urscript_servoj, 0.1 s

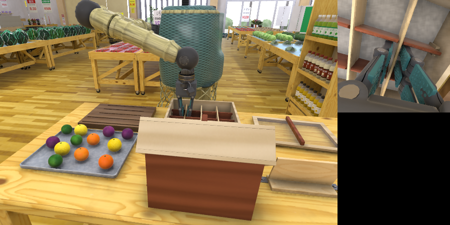R joints 105 5 72 104 101 71 -103, 576 225 45, 0 0 -100, 30 -95 0, 16. Torso joints 559. Base. Camera 1325 509 423, -82 -40 -42, -44 90 0
servoj([1.8272, 0.0893, 1.2580, 1.8118, 1.7641, 1.2327, -1.7954])
rq_move(219)
set_torso([0.559])
set_base([0.000, 0.000, 0.0000])

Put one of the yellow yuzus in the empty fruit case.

servoj([1.8345, 0.0920, 1.2644, 1.8150, 1.7716, 1.2378, -1.7949])
